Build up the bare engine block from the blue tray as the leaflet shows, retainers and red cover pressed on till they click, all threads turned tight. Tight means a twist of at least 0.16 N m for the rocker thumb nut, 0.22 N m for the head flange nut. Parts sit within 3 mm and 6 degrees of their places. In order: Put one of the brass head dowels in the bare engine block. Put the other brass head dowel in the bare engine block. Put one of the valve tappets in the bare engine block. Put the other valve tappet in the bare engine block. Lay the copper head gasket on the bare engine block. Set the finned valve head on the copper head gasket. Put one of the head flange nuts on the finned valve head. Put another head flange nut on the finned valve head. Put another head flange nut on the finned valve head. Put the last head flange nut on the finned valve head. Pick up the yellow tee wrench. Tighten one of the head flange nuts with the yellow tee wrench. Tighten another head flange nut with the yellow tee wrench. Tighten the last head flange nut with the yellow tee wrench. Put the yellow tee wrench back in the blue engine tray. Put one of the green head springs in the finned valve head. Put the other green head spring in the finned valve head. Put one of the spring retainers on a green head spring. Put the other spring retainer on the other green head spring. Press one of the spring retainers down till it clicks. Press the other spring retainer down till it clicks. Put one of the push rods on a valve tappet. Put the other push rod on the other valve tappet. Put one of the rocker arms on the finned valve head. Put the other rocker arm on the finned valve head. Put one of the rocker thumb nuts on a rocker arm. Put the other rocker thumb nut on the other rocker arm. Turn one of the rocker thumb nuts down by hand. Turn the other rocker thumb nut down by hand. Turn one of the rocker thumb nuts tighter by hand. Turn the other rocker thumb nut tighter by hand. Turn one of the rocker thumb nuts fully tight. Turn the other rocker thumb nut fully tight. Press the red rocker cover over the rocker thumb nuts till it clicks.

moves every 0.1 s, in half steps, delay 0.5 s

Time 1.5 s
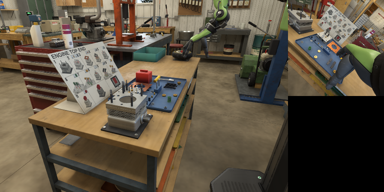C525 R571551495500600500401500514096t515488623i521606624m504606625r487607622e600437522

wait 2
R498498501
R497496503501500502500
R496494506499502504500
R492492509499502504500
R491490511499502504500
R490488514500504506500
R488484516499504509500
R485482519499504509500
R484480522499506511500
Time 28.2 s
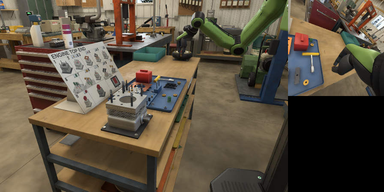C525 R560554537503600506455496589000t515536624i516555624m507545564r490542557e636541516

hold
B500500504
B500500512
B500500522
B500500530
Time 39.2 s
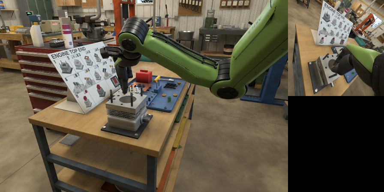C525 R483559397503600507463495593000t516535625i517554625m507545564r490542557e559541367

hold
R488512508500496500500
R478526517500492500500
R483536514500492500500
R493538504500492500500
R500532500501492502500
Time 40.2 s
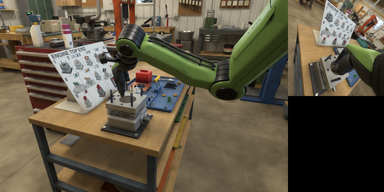C525 R480565399503600507459495591000t516535625i517554625m507545564r490542557e560542365

hold
R502500499
hold
hold
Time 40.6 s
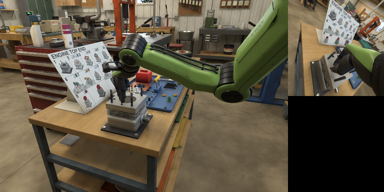C525 R480569399502600507456495590000t516535625i517554625m507545564r490542557e561543365

hold
R499502498
R499504498500498500500
R499506498
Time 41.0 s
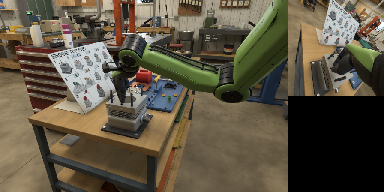C525 R480569399502600507456494590000t516535625i517554625m507545564r490542557e561543365

R500506500500498500500
R500506500
hold
hold
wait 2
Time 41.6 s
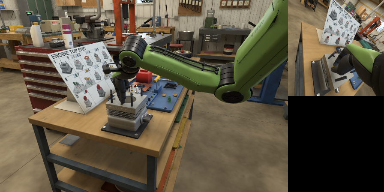C525 R480570399502600507455494589000t516535625i517554625m507545564r490542557e562543365

R500504500500498500500
R500508500
hold
hold
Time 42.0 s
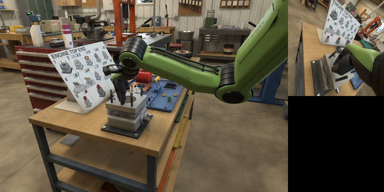C525 R480571399502600507455494589000t516535625i517554625m507545564r490542557e562543364

hold
R500502500t500504499i500497499
Rt501500500i500499500
Rt500498500i500501500
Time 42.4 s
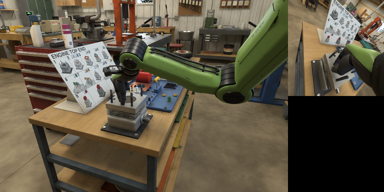C525 R480572399502600507454494589000t516535625i517554625m507545564r490542557e562543364

Rt500497500i500502500
Rt500495500i500503499
Ri500503499
Rt501495501
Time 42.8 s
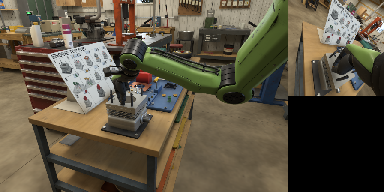C525 R480572399502600507454494589000t516535624i517554625m507545564r490542557e562543364

Rt501495501i500502501
R500492500i500501501
R500478500500504500500t500495500
R500472500500506500500t499499500i499501500m500500502r500499502
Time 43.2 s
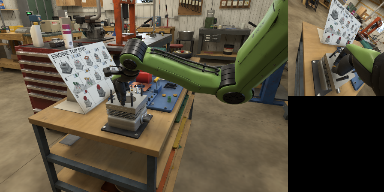C525 R480572399502600507454494589002t516534624i517557625m507545564r490542557e562543364

R500484500t499502500i499502500m500498504r500499505
Rm500497505r500499505
Ri499502500m500498505r500499505
Rm500499504r500499504
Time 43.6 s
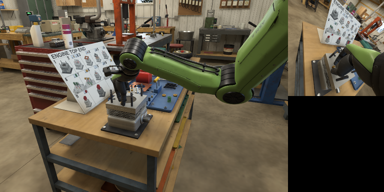C525 R480570399502600507455494589009t516528625i517560625m507545564r490542557e562543365

hold
Rm499500502r500500502
hold
Rm500501502
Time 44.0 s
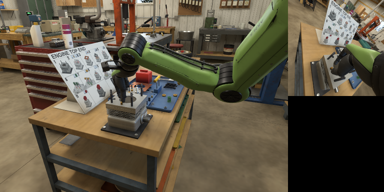C525 R480568399503600507456495590007t516530625i516562625m507542569r490541563e561542365

R500488500500502500500
R500470500500506500500
R500450500500510500500m500501501
R500434500500512500500
R500434500500512500500
R500446500500508500500
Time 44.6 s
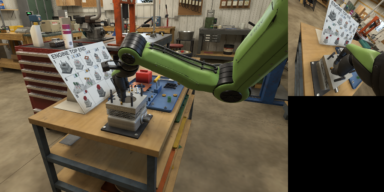C525 R480568399502600507456495590007t516530625i515563625m506542572r490540566e561542365

R500466500500504500500
R500484500
hold
hold
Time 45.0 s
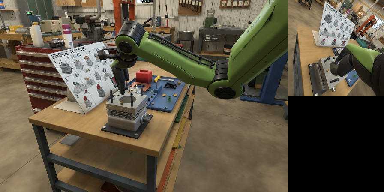C525 R480557399503600507463494593008t516530625i515563625m507543574r490540566e555539368

hold
B500500502
B500500508
B500500518
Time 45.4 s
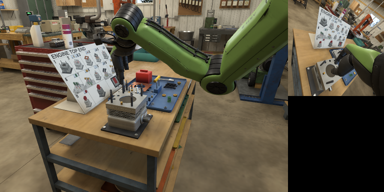C525 R480551399503600507466494594008t516530625i515563625m507543574r490540566e553538369

B500500528
R497500499 B500500537
B500500545
B500500553
R499500498 B500500561
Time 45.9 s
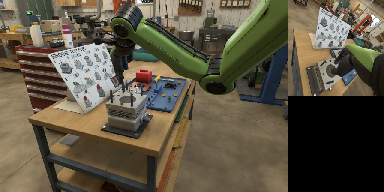C525 R478551398503600507465494593008t516530625i515563625m507543574r490540566e551538368

B500500567
B500500572
B500500576
R499498498 B500500579
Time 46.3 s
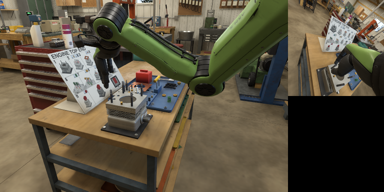C525 R466551388502600507456494590008t516530625i515563625m507543574r490540566e542538366

B500500581
B500500583
B500500584
B500500581
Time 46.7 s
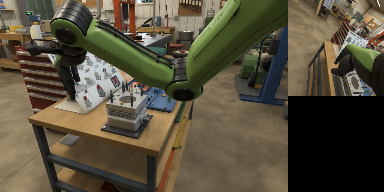C525 R445551364501600508439494579008t516530625i515563625m507543574r490540566e524538357

B500500579
B500500575
B500500571
B500500565
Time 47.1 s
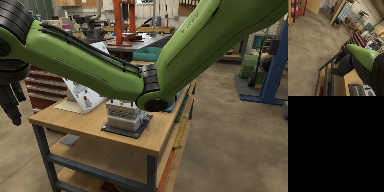C525 R427551330499600507422494562008t516530625i515563625m507543574r490540566e505538342

B500500560
B500500552
R501500502 B500500544
B500500535
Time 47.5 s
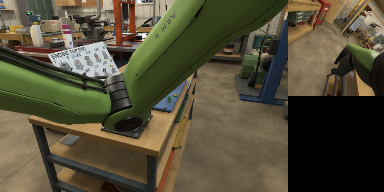C525 R416551289497600507409494540008t516530625i515563625m507543574r490540566e487538319

B500500526
B500500517
R501500502
B495500501
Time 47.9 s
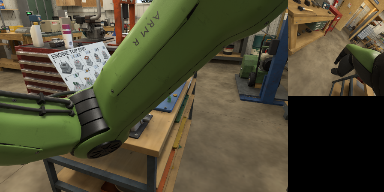C525 R415551264496600506403494525008t516530625i515563625m507543574r490540566e482538307

B486500499
B475500500
B464500500
B454500501
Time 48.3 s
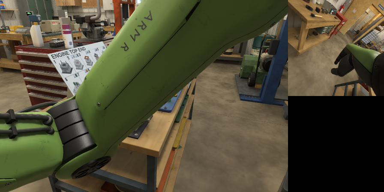C525 R416551251495600506402494517008t516530625i515563625m507543574r490540566e479538300

B447500501
B441500501
B436500501
B433500501
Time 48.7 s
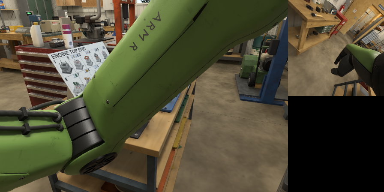C525 R419551255495600506402494517008t516530625i515563625m507543574r490540566e483538304

B432500501
B433500501
B436500502
B440500502
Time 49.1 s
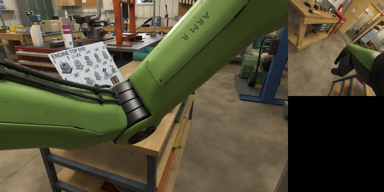C525 R435551271495600506402494517008t516530625i515563625m507543574r490540566e498538320

B447500501
B455500501
B464500501
B474500500
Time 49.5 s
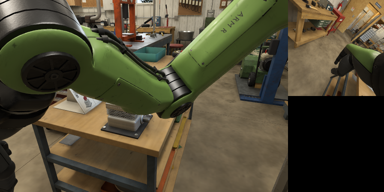C525 R455551292495600506402494517008t516530625i515563625m507543574r490540566e517538340

B485500500
B495500499
B500500494
B501500486
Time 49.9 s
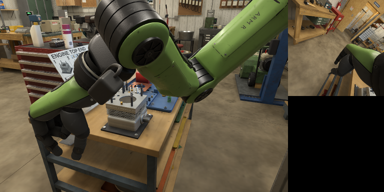C525 R471550309495600506402494516008t516530625i515563625m507543574r490540566e533538357

B500500478
R502498506500502500500 B500500470
B500500463
R500500500 B500500456
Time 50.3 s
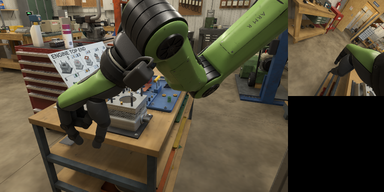C525 R476550314495600506402494516008t516530625i515563625m507543574r490540566e538538363

B500500450
B500500444
B500500438
B500500432
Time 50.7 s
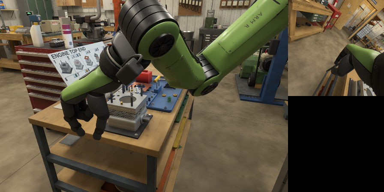C525 R474551325496600507403494524008t516530625i515563625m507543574r490540566e540538371

R501500502 B500500428
B500500424
B500500421
B500500418
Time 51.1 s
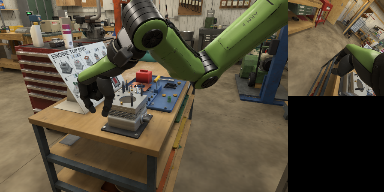C525 R475551350497600507408494539008t516530625i515563625m507543574r490540566e547538386

B500500417
B500500415
B500500414
B500500414
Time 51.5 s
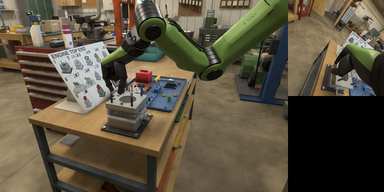C525 R482551385498600508419494558008t516530625i515563625m507543574r490540566e561538404

B500500416
B500500418
B500500421
B500500424
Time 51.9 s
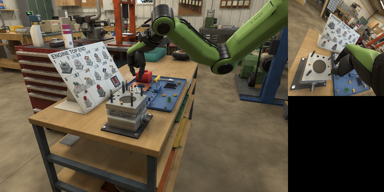C525 R496551416500600508433494574008t516530625i515563625m507543574r490540566e576538416

B500500428
B500500432
B500500438
B500500444
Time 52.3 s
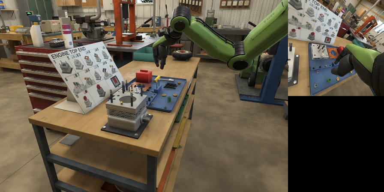C525 R521551448502600508454494588008t516530625i515563625m507543574r490540566e598538428

R499500498 B500500451
B500500457
B500500464
B500500471
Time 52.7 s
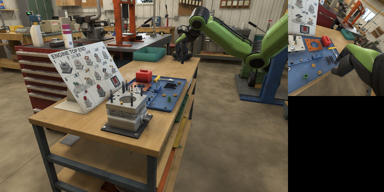C525 R552551472504600507476494597008t516530625i515563625m507543574r490540566e623538435

B500500479
R497498499 B500500487
hold
hold
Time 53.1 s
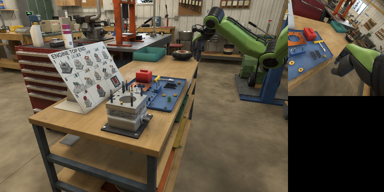C525 R572551482505600506490494599008t516530625i515563625m507543574r490540566e637538435

hold
R477516505497492499500 B500500500
R452532513494482500500
R427546515494472500500
